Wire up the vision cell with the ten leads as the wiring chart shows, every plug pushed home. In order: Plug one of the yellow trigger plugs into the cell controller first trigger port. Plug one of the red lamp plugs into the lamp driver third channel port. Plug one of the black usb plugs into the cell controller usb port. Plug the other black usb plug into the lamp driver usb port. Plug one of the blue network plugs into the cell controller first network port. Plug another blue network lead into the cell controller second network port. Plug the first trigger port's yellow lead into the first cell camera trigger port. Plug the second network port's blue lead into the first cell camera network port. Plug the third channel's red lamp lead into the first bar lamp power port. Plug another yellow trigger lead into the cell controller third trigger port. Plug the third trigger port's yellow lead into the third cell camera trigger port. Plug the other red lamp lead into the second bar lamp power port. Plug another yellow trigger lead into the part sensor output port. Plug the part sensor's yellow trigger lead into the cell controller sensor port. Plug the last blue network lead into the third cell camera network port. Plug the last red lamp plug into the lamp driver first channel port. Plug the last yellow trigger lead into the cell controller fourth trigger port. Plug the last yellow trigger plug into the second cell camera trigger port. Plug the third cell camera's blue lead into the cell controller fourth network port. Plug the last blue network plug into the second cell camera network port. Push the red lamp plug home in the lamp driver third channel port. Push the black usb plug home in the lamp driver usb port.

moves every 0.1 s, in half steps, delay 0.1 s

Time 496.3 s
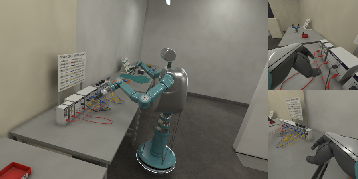C518 R509612763508574434401500487016t515525624i515569625m507543574e584605765 L443624555434574514522501598028t515483624i515424625m507456574e537610534

L517492496
hold
hold
hold
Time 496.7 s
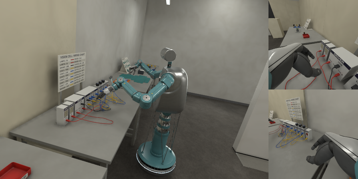C518 R509612763508574434401500488016t515525624i515569625m507543574e584605765 L446622554435574514522500598029t515483624i515424625m507456574e539609531

hold
hold
hold
hold
